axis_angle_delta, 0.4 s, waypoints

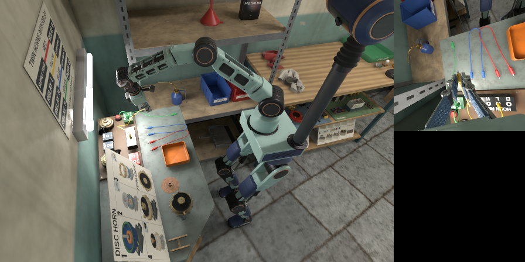R 564 -259 152, -25 -28 -93, -18 95 -24, 11. Base. Camera 532 658 1017, -17 -63 -76, -98 22 4

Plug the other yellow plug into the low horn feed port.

position: 8.2 2.5 2.0; rotation: 0.05 -0.97 -0.23 27.9; gripper: 0.0
base: 0.0 0.0 0.0
